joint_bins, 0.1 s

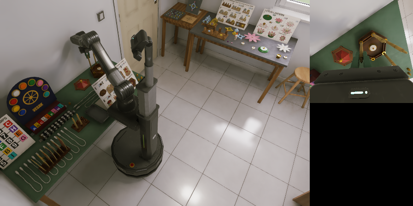R joints 14 59 50 0 71 12, 693 -227 205, 0 0 -100, -44 -90 0, 11. Torso joints 506. Base. Camera -686 750 1469, 33 -53 -78, -84 -54 1

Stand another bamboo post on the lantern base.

128 129 129 128 126 128 1 128 128 128 128
